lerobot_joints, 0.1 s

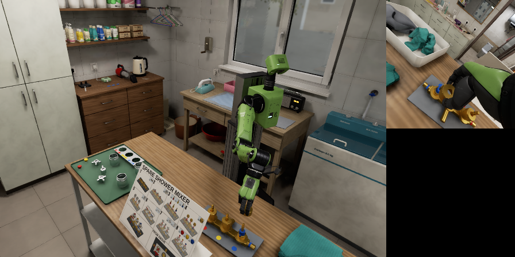R joints 58 37 58 -89 32, 618 -566 987, 0 0 -100, 50 -86 0, 35, tips 16 21 124, 24 71 126, 6 71 125, -10 43 55. Torso joints 637. Base. Camera 1190 -1150 1775, -78 42 -47, 46 89 3
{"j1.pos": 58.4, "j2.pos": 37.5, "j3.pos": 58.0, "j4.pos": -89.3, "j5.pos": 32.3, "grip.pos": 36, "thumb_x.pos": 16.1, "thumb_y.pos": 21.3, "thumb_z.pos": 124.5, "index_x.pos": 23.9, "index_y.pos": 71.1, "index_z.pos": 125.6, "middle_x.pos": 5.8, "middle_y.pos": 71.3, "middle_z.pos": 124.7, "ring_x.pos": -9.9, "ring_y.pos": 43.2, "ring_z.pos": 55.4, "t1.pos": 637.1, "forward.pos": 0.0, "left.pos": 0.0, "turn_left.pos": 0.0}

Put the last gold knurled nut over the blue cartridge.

{"j1.pos": 58.0, "j2.pos": 38.2, "j3.pos": 58.5, "j4.pos": -89.9, "j5.pos": 33.1, "grip.pos": 21, "thumb_x.pos": 16.8, "thumb_y.pos": 38.2, "thumb_z.pos": 120.5, "index_x.pos": 22.6, "index_y.pos": 62.5, "index_z.pos": 123.2, "middle_x.pos": 6.5, "middle_y.pos": 62.4, "middle_z.pos": 122.0, "ring_x.pos": -9.9, "ring_y.pos": 43.2, "ring_z.pos": 55.3, "t1.pos": 637.1, "forward.pos": 0.0, "left.pos": 0.0, "turn_left.pos": 0.0}
